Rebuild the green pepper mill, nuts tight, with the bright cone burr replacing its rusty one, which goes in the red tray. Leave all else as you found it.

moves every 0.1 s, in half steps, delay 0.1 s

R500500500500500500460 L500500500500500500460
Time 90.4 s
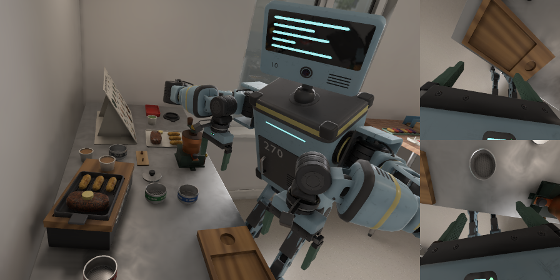C525 R524624469500600501436500577110e477582529 L564620370500600501437499578110e639576352

R500498493500502500460 L500498496500494500460
R497494481500504500460 L500494488500482500460
R494486461500518500460 L501490483500462500460
R493478440500538500469 L502488477500442500460
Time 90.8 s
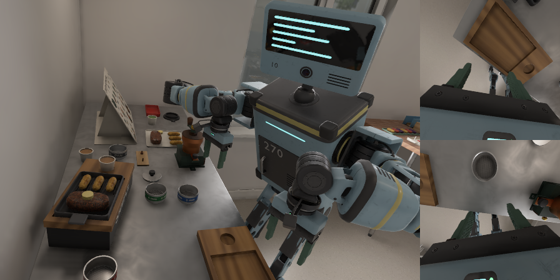C525 R523623466500600501439500579065e477582527 L564619369500600500430499571073e640576352

R492472424500558500500 L501486476500428500470
R490470417500570500500 L501486476500424500500
R487468413498576501500e519468433 L501488476500424500500e503488501
R488468410498578501500e522464434 L502488477500424500500e505486504
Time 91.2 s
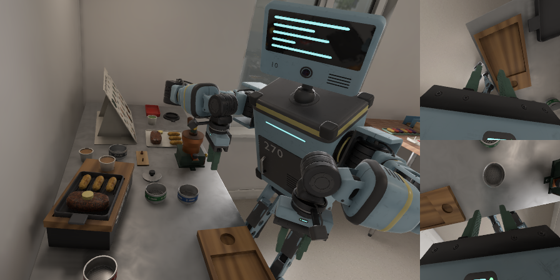C525 R521617449501600501480499598042e479578514 L565617363500600501403500525035e640575353

R489466412498578501500 L502486477498424501500
R489468412498576501500 L502486477498424501500
R489470415498570501500 L500488478500438500500
R488472422498562501500 L500490481500460500500
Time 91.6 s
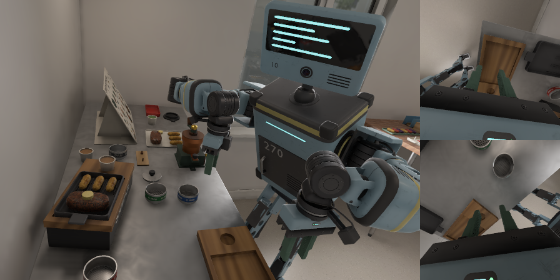C525 R519610430500600501537499593042e485571499 L565614358500600500405500469035e641573353

R492476439498544501500 L500494488500478500500
R495484458498522501500 L500496496
R497492476
hold
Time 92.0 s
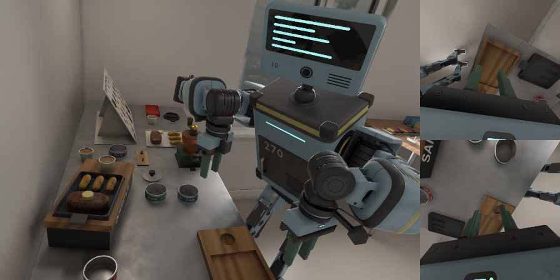C525 R518605418500600501561499579042e491567489 L565612356500600500410500455035e641573353

hold
hold
B500500497
B500500489
B500500478
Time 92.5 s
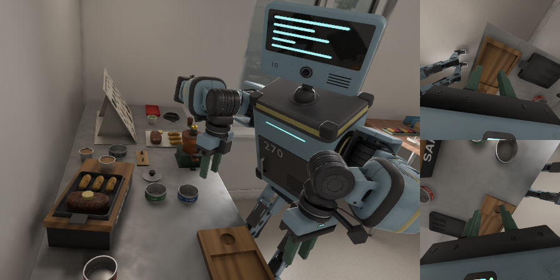C525 R517605418500600500561500579042e492567489 L565612356500600500410500456035e641572353

B500500466
B500500456
B500500447
B500500440
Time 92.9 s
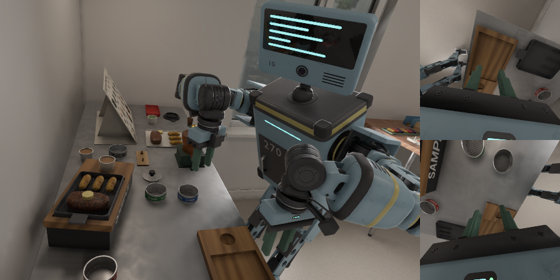C525 R510605427500600500569500573042e492567500 L552612361500600500406500465035e627572351

B500500433
B500500428
L500500500 B500500424
B500500423
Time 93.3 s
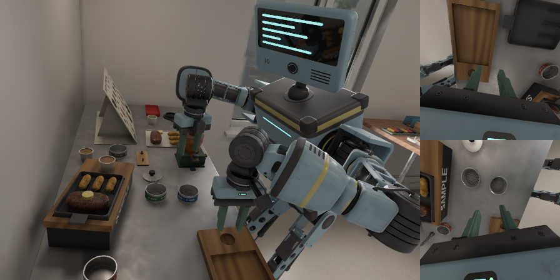C525 R499605448500600500582500558042e496567524 L526612376500600500401500484035e598572350

B500500422
B500500424
B500500428
B500500433
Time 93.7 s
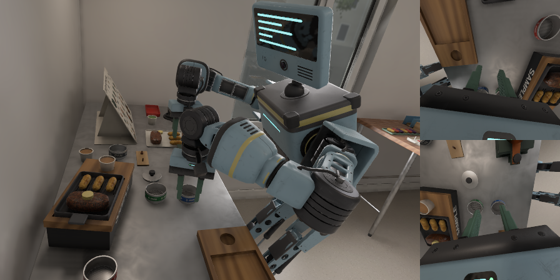C525 R492605476500600500593500537042e506567550 L501612399500600500400500508035e565572357

B500500438
B500500446
B500500455
B500500465
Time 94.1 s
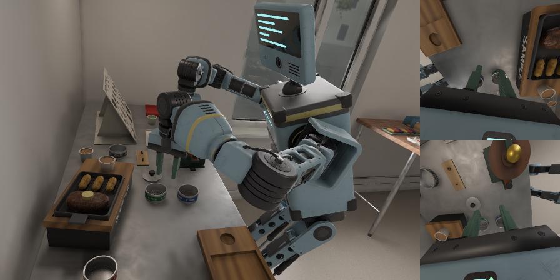C525 R491605499500600500598500518042e519567569 L485612422500600500404500527035e540572369

B500500475
B500500487
hold
hold
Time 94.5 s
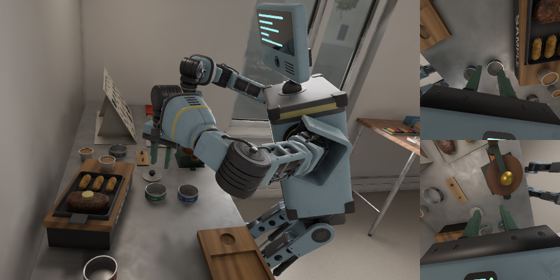C525 R491605509500600500599500510042e525567576 L480612432500600500406500535035e530572375

R500500500500530500500 L498500487500498500500 B500500500
R500500500500562500500 L496500471500494502500
R500500500500574500500 L492500447497482504500
R500500500498574500500 L488500428496468507500
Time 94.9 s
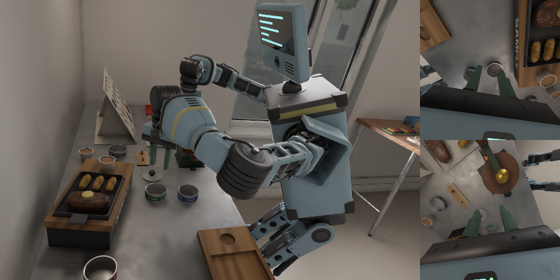C525 R491605509500600500599500488042e525567576 L479612429500600500405500533035e531573373

R500498500498572502500 L485500420495452513500
R500498500500574500500 L483502419495442517500
R500500500500574500500 L483502421495438517500
R500502500500572500500 L482504423496438520500
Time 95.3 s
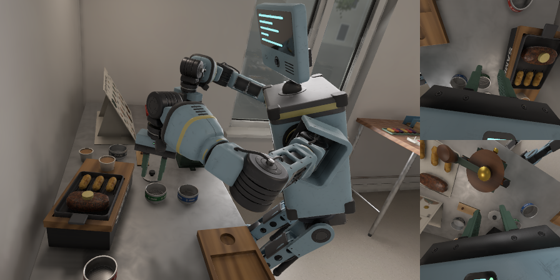C525 R492605509500600500577500437042e526565577 L476613413491600495400491500035e539574367

R500500500500572500500 L481504423498438522500
R500500500498574500500 L481504423500438522500
R500500500498574500500e504486503 L481506423504438523500e535504478
R500500502500574500500 L480508425505440525500e534504480
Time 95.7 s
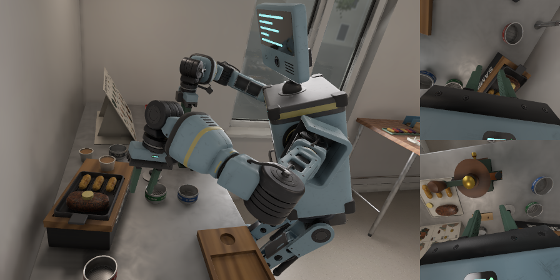C525 R492605509500600500533499405042e526564577 L472613396480597487414477454035e546577362

R500498500500574500500 L480508425505440525500
R500498500500574500500 L480510425507440526500
R498500500500572500500 L478512424509442528500
R500500500500572500500 L476514426510442531500
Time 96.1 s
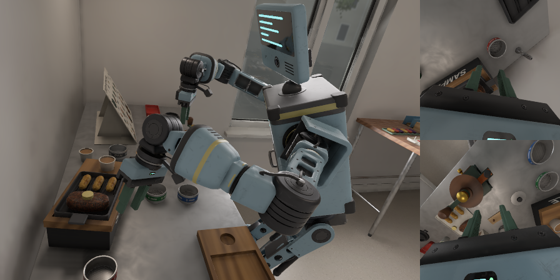C525 R492605509500600500477500403042e527561577 L467615379470593480449467421035e553578358

R500500500500574500500 L473516428512442531500
R500500500500574502500 L473516428514444531500
R500500500498574502500 L473520429516446532500
R500500500498572500500 L471522431518446534500
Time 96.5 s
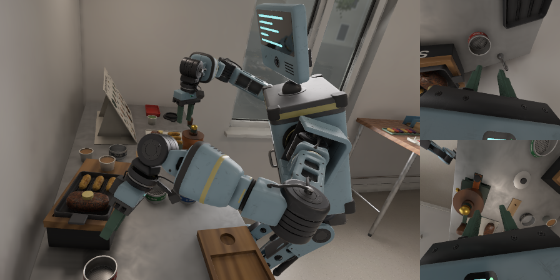C525 R491605509500600500429500429042e527559577 L461619363459587474496469405035e557581356

R500500502500572500500 L468526435518448534500
R500500500500568500500 L465532438520450534500
R500500500498542500500 L464540442517458530500
R500500500500516500500 L463542450514468523500
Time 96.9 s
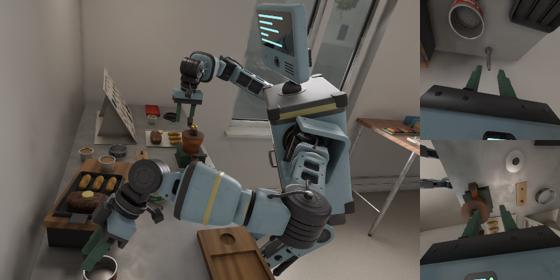C525 R492605509500600500403500476042e528557577 L454625348450580468540488409035e559583355

L470536468508482514500
L481526482503494507500e487498506
L491512494
hold
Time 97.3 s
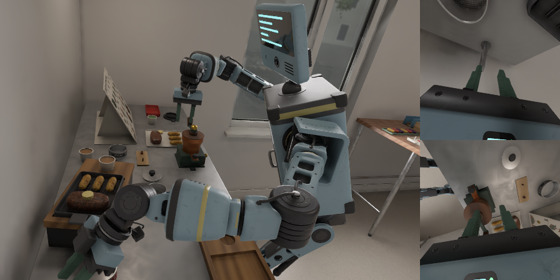C525 R491605509500600500401500483042e528557577 L448633340446577465554499416035e555584357

L500500502500500500500
hold
L498502500500498500500
L489506504500492500500
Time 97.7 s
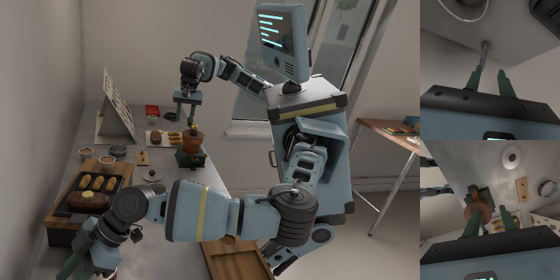C525 R492605509500600500401500483042e528557577 L447633340446576465555500416035e554584357

L478510506500484500500
L467514510500478500500
L462516509498474500500
L468524498498482500500
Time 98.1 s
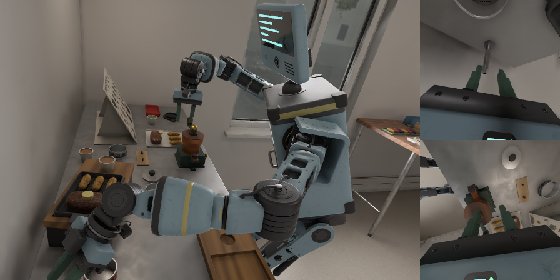C525 R492605509500600500401500483042e528557577 L442635341451576458565500424035e548585360

L476532485500494500500
L480534478
L480532480
L484526487
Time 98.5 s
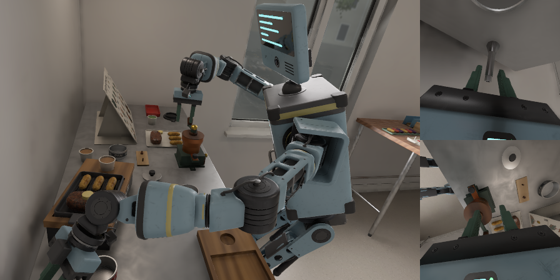C525 R492605509500600500401500483042e528557577 L436642338454577455569500428035e539587366

L489518492
L495510493
R500500500
hold
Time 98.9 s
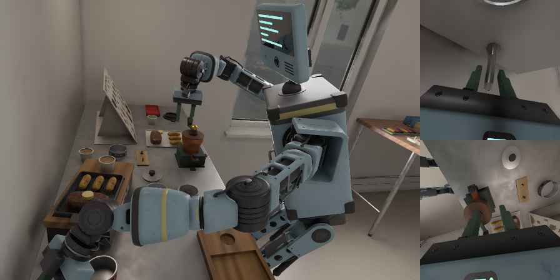C525 R492605509500600500401500483042e528557577 L434646336454576455569500428035e536590369

L500498502500500500464
hold
L500500500
hold
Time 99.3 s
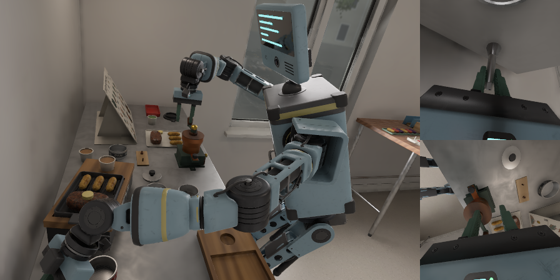C525 R491605509500600500401500483042e528557577 L434645336454576455569500428015e536589369

hold
hold
L504494503
L509486508
L517470516
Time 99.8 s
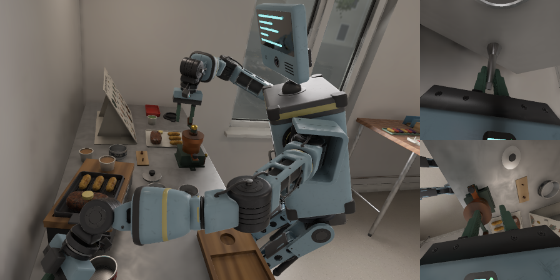C525 R491605509500600500401500483042e528557577 L435645337454576455569500428015e536589368

L526456525
L539436540500504498500
L550420555500508498500
L557412564503514496500
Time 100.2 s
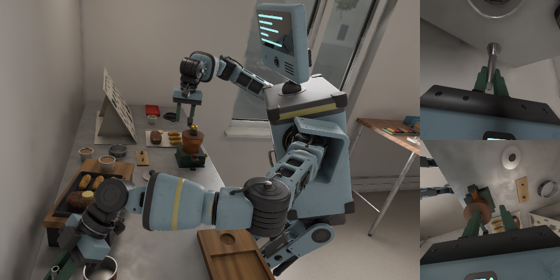C525 R491605509500600500401500483042e528557577 L442633344453577456567499426015e543586363

L559412571503520494500
L562416577503526494500
L563418584503528494500
L564422588503530496500
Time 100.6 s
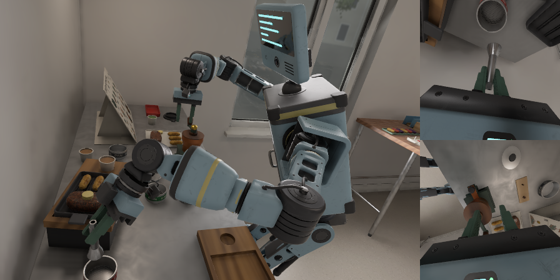C525 R491605509500600500401500483042e528557577 L455615360449579465555499416015e556581356

L563426592503530496500
L563432596503530496500
L560436601503530496500
L559442605502530498500e504484503
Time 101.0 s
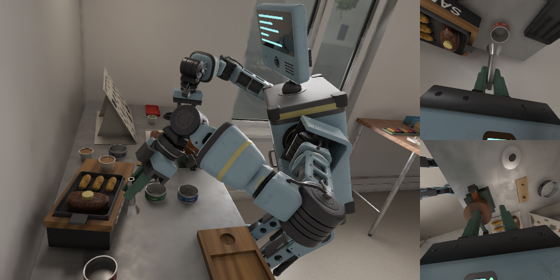C525 R491605509500600500401500483042e528557577 L470599380444580478535499406015e563580354

L558446609502530498500e495482505
L555454615502530500500e482482509
L549466622502530500500e471478515
L542478629502530500500
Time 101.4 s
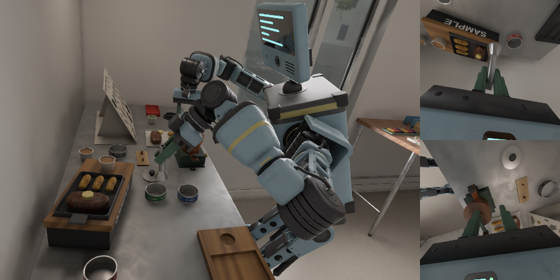C525 R492605509500600500401500483042e528557577 L482588404441580492513500401015e562576354

L531494631502530502500
L511518629501530504500
L492542625501530504500
L469568606501530504500e440504537
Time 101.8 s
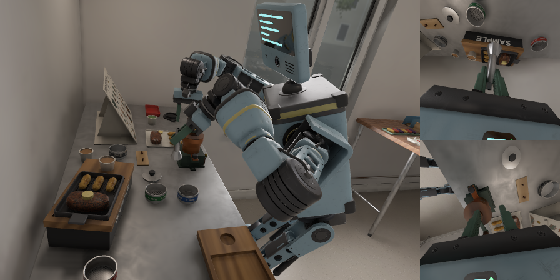C525 R492605509500600500401500483042e528557577 L487589431438579505492500400015e551572360

L451582582501526504500e453512530
L444582556501520504500e460524527
L446572536500512502500e468526518
L460552519500506502500
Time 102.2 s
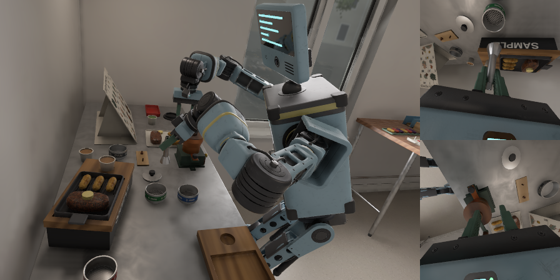C525 R491605509500600500401500483042e528557577 L477606447438577516475500403015e539574366

L474530509
L487514504
L496504501
hold
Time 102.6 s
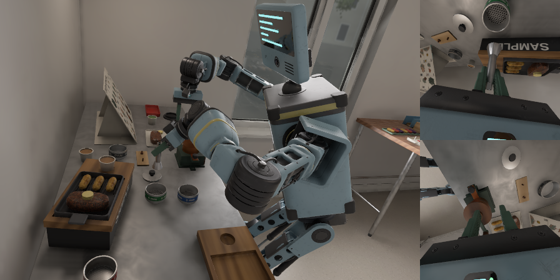C525 R491605509500600500401500483042e528557577 L472612450438576517474499404015e536577369

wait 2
B500498502
B499494506
B498489511
B497485515
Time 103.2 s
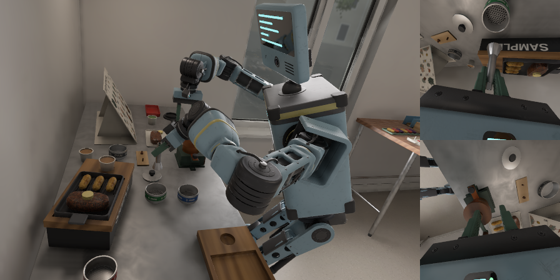C525 R491605509500600500402500482042e528557577 L473612449438576516474500403015e537577369

B497481518
B496477522
B496473526
B495470529
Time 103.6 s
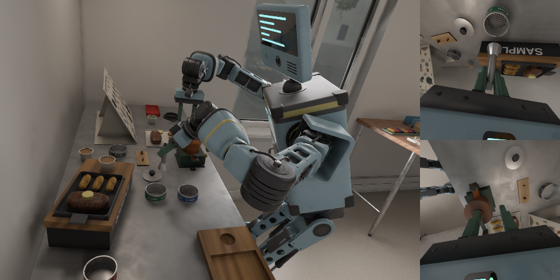C525 R493605510500600500403500477042e525557580 L478612450437576513480500402015e546577373

B495468531
B495466533
B495465535
B494464536
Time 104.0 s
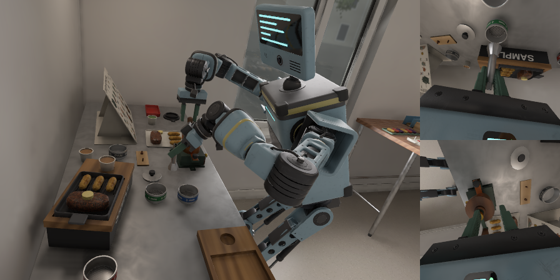C525 R496605513500600500405500468042e521557586 L486612451436576507489499401015e561577381

B494463537
B494462537
B495463536
B495464535
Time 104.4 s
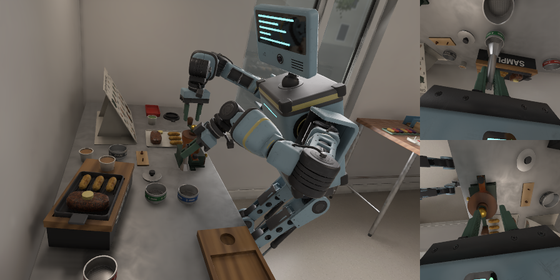C525 R499605516499600500410500457042e516557591 L496612453435576499500499400015e579577392

B495465534
B495467532
B495470529
B496473527
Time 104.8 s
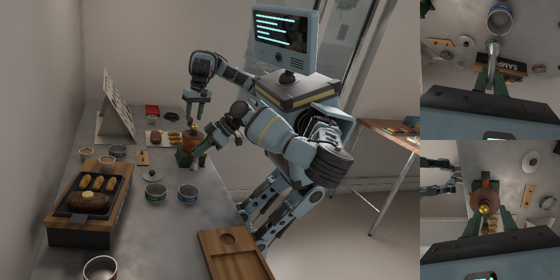C525 R501605519500600500415500448042e510557595 L505612457436576493511499401015e593577405

B496477524
B497480520
B497484515
B498488511
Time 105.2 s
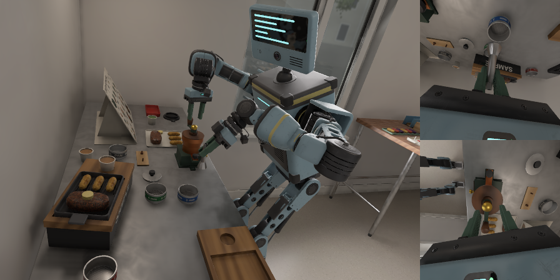C525 R502605521499600500419500442042e506557598 L511612459437576488518499402015e603577414

B499493507
hold
hold
hold
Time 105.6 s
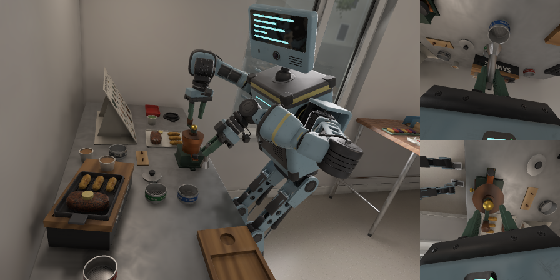C525 R503605522500600500420500440042e504557599 L512612461437576486520499402015e605577417

hold
hold
E493507
E471529
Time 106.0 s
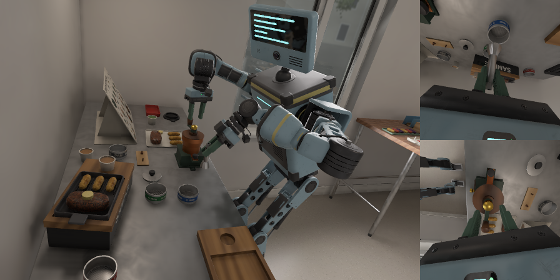C525 R503605522499600500420500440042e504557599 L512612460437576486520499402015e605577417

E441560
E416585
E409593
E423578
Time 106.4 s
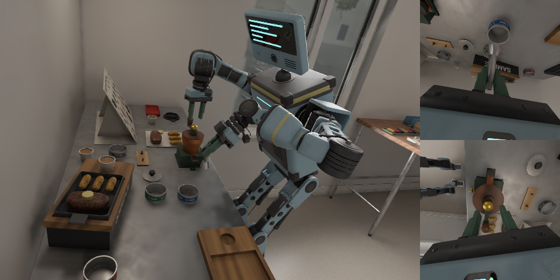C525 R503605522499600500420500440042e504557599 L512612460437576486520499402015e605577417

E453548
hold
hold
hold
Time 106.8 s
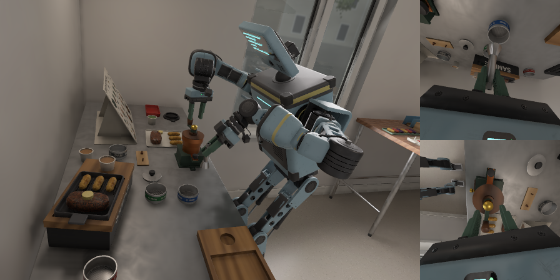C525 R503605522499600500420500440042e504557599 L512612460437576486520499402015e605577417

hold
hold
hold
L490500508500502500500
L478502520500506500500
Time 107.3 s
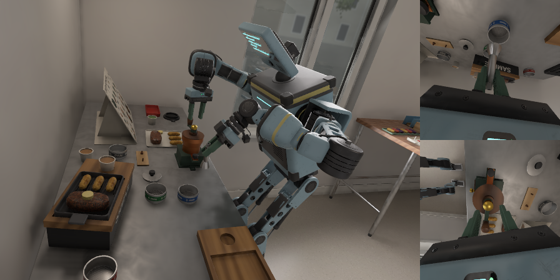C525 R503605522499600500420500440042e504557599 L512612460437576487520499402015e605577417

L460512537500510500500
L445524550500514500500
R501506504 L438542557500518500500
R503514507 L438560557500520500500e436522526
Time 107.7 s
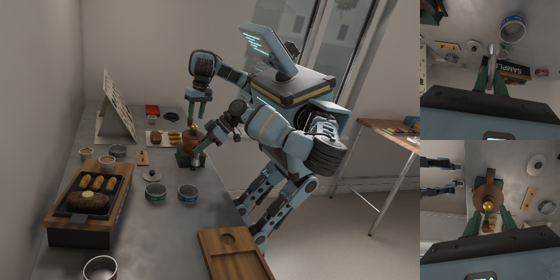C525 R503605522499600500420500440042e504557599 L502616469436577492511499401015e596578420

R503526507 L447578549500522502500e448530524
R503536507 L460588539500522502500e466540518
R501538504 L477586524500516500500e482542511
R502534502 L492578511500510500500e493538507
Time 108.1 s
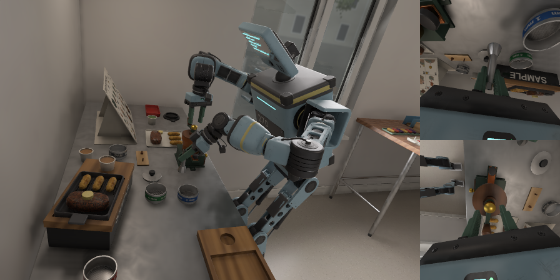C525 R503611524499600500420500440042e503559601 L492633479436577502496499400015e584585425

R502528500 L500556502500506500500e500526502
R500520500500500500460 L502534500
R500510500500500500460 L500522498
R500502500500500500461 L500516500
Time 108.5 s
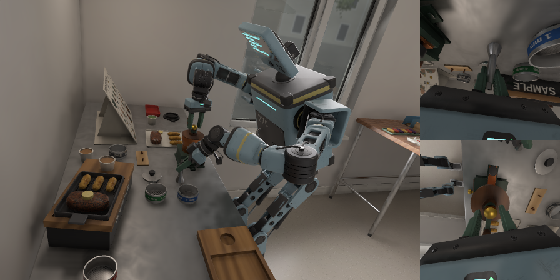C525 R503617524499600500420500440032e502562601 L491644480436577504492499400015e583591426

L500508500
hold
hold
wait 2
R502500500500456500500 L502504500500500500521
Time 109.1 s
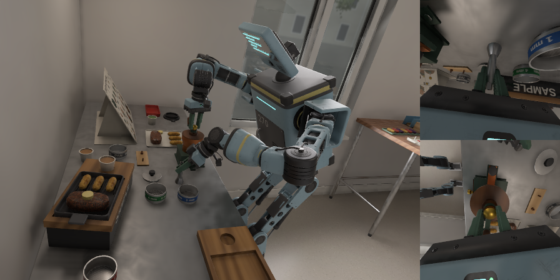C525 R503617523499600500420499440027e502563601 L491645480436576504492499400015e583592426

R502500500502412500500
R502500500502396500500 L500500500
R502500500502396500500
R502500500502396500500 L500496500
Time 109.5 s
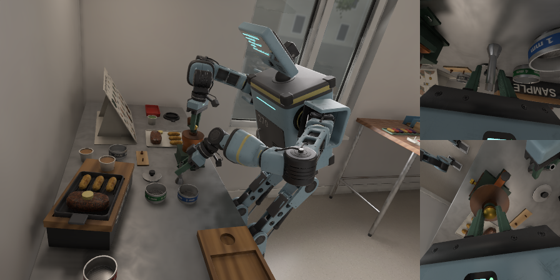C525 R503617523499600500469499405027e502565601 L491646480436576504492499400036e583593426

R502500500502396500500 L502496500
R502500500502398500500 L510488500
R502500500502398500500 L521474498
R502500500502396500500 L537454497
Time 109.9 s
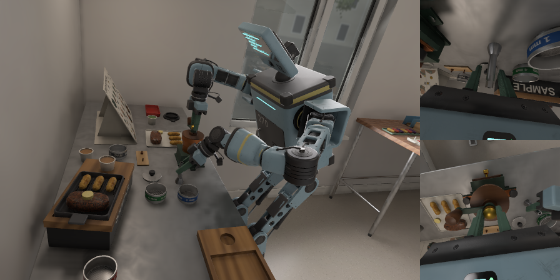C525 R503617524500600499545499410027e501568601 L493644480436576504493499400036e584592425

R502500500502396500500 L552440496498502498510
R502500500502398500500 L555442491488514489500e535452480
R502500500502398500500 L550452483478530479500
R502500500502396502500 L545462480473540474500
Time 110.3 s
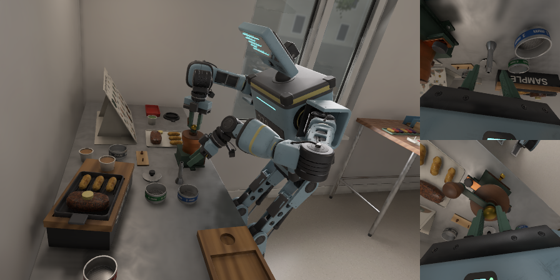C525 R503617524501600499595499468027e500570601 L503632478440580504485494401046e591585422

R502500500502396502500e501500496 L543466478471544472500
R502500500502396502500 L542468476471546470500
R504500501502396502500 L540468475474548468500
R504500501502398502500 L540470475478550469500
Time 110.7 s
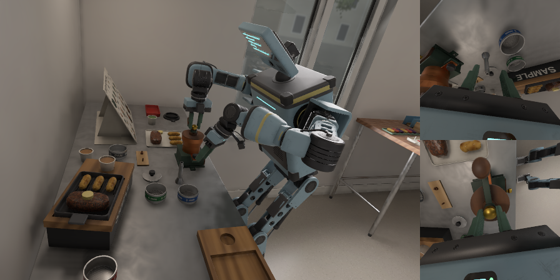C525 R503617524501600499590500544027e500572601 L513624473459591503451480415046e594576421

R504500501502398500500 L540470475482552470500
R504500501502396500500 L542470474484552468500
R504500501502396500500 L542468472488552469500
R504500501502396500500 L540468471492550470500
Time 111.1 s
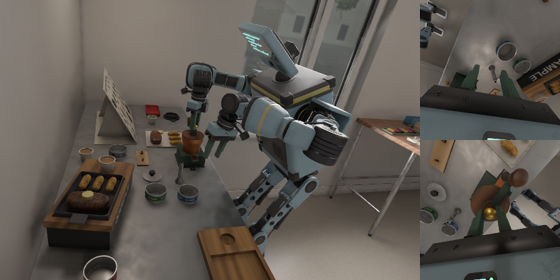C525 R503617524500600500533500594027e500573600 L522618467482598501418486444046e594571421

R504500501502396500500 L538470473493546472500
R504500501502396500500 L529476479495532483500
R504500501502398500500 L520484484498514491500e513488498
R504500501504398501500 L510492490
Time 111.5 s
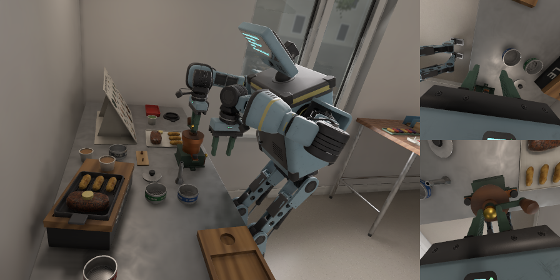C525 R503617524500600500457500590027e500575600 L529612462499600500405499470046e594568422

R504500501504396501500
R504500501502396500500 L502500500500500500500
R504500501502404500500
R504500501502440500500
